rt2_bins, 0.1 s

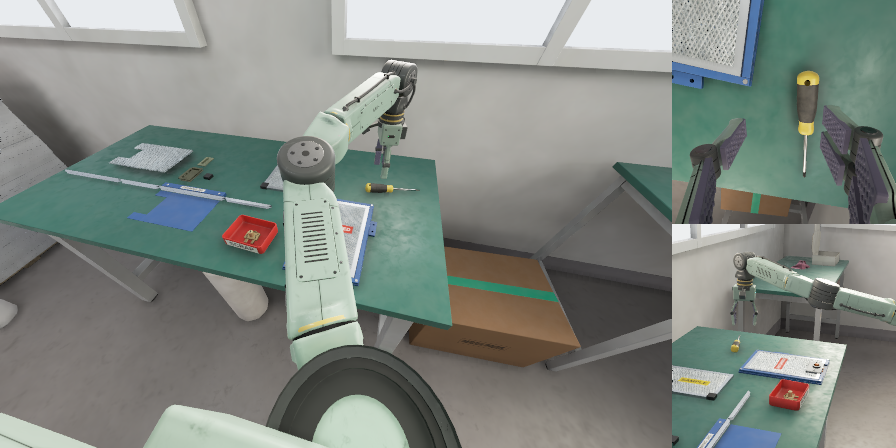R 880 16 130, 0 0 -100, 98 20 0, 70. Base. Head 13 47. Camera 234 18 531, 67 16 -73, 23 -97 0

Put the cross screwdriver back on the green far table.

1 128 128 128 128 128 128 106 128 128 128 128 128
